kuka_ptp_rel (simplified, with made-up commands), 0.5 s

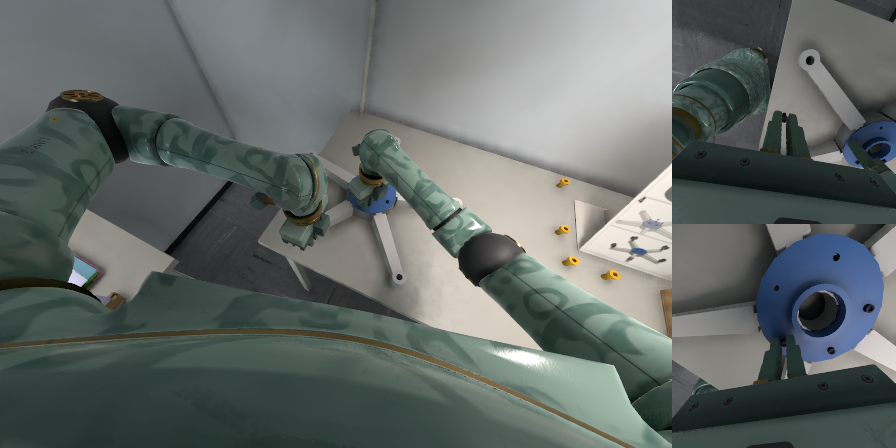R joints 48 -1 -53 69 73 -119 41, 479 -6 65, 0 1 -100, 74 -67 0, 9. L joints 78 35 -101 128 97 -100 23, 310 109 141, 0 0 -100, 97 -23 0, 8. Torso joints 380. Base. Camera 115 12 616, 45 9 -89, 19 -98 0

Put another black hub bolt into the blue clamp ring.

R: PTP_REL {A1 -4.24, A2 -3.83, A3 8.31, A4 0.13, A5 -6.98, A6 -4.08, A7 57.55}
R: GRIP(0.0)
L: PTP_REL {A1 -0.02, A2 0.08, A3 0.01, A4 0.03, A5 -0.03, A6 0.03, A7 -0.07}
L: GRIP(0.0)
